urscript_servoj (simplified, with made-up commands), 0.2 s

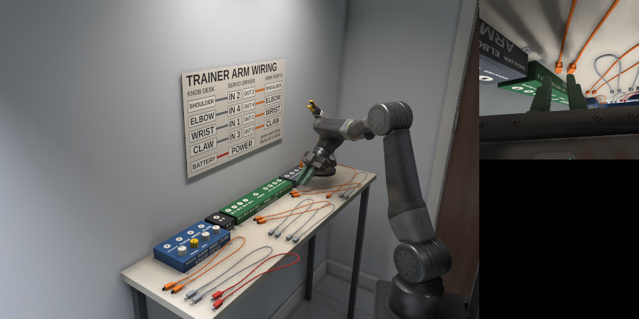R joints 48 34 66 43 89 75, 482 -311 869, 43 54 -72, -79 61 -2, 21. Torso joints 220. Base. Camera 247 1079 1463, 32 -89 -34, -94 -33 -1
servoj([0.8373, 0.5929, 1.1486, 0.7549, 1.5585, 1.3079])
rq_move(207)
set_torso([0.220])
set_base([0.000, 0.000, 0.0000])

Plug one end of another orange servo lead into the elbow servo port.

servoj([0.8426, 0.5974, 1.1548, 0.7696, 1.5543, 1.3195])
set_base([0.000, 0.000, 0.0001])
